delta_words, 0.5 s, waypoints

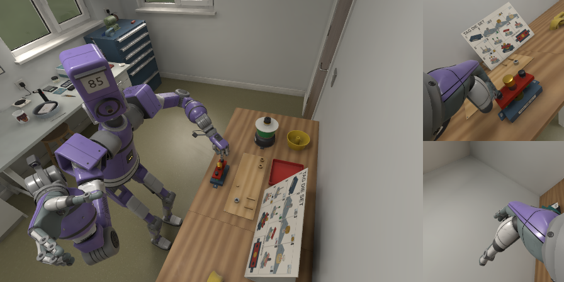R -277 381 170, 98 -16 -14, -15 -8 -99, 96, tips 15 -12 123, 21 106 124, 4 106 125, -13 107 122. L -5 913 745, 10 97 -21, -75 21 62, 0, tips 21 -44 80, 17 -47 124, 6 -44 75, -10 -40 66. Base. Camera 1009, -5 72 69, 100 7 0

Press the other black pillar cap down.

R right 0 L left 1 down 17 away 2 tipaway 0t501500500i500499501m500501501r500500500 B500500500
